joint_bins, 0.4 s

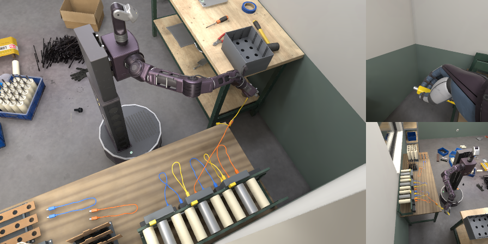R joints -56 121 38 76 61 -45 128, 620 -494 1028, 63 12 -77, 18 -98 -1, 10, tips 12 28 105, 20 50 105, 5 50 105, -9 36 47, -18 35 43. Torso joints 630. Base. Camera -258 -1017 2232, 30 39 -87, 86 -50 8

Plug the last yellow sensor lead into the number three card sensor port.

125 139 119 116 139 137 128 0 128 128 128 128 128 128 128 128 128 128 128 128 128 128 128 128 128 128 128
